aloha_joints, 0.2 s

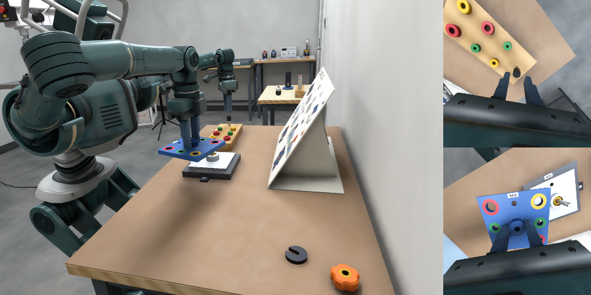R joints 120 30 -102 111 -64 85 -92, 376 -79 138, -1 0 -100, 19 98 -1, 33. L joints 130 80 -118 117 -79 98 -115, 363 375 107, 0 0 -100, -50 87 0, 30. Torso joints 277. Base. Camera 658 -741 395, -27 89 -37, 96 26 -7
[2.276, 1.403, -2.057, 2.038, -1.377, 1.705, -2.000, 0.28, 2.094, 0.521, -1.786, 1.938, -1.120, 1.475, -1.606, 0.30, 0.277, 0.000, 0.000, 0.000]

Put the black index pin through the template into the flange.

[2.276, 1.404, -2.057, 2.039, -1.378, 1.704, -2.000, 0.28, 2.069, 0.447, -1.739, 1.856, -1.118, 1.512, -1.805, 0.00, 0.278, 0.000, 0.000, 0.000]
